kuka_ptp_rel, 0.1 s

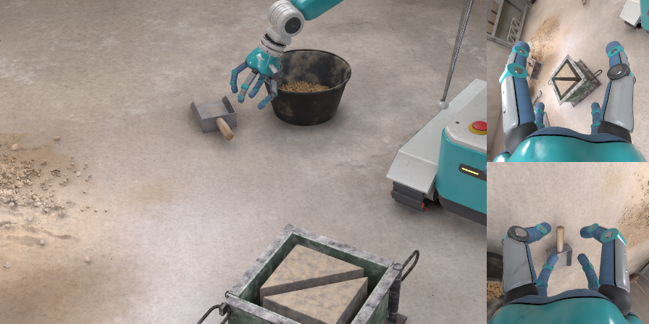R joints -11 22 26 92 32 -39 53, 250 -608 165, 38 -27 -88, 13 -93 34, 60, tips 0 -41 123, 33 0 122, 0 33 122, -33 0 122. L joints 36 40 -17 110 89 -63 27, 473 112 412, 6 -88 -47, -100 -1 -9, 126, tips 0 73 123, 73 0 123, 0 -73 123, -73 0 123. Torso joints 13. Camera 1572 462 1168, -63 -52 -58, -62 79 -3

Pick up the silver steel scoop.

R: PTP_REL {A1 3.29, A2 -1.70, A3 1.37, A4 -3.19, A5 -6.77, A6 -0.59, A7 2.32}
R: GRIP(67.9)
R: SET_index({index_x 1.6, index_y 0.0, index_z 0.1})
R: SET_middle({middle_x 0.0, middle_y 1.6, middle_z 0.1})
R: SET_ring({ring_x -1.6, ring_y 0.0, ring_z 0.1})
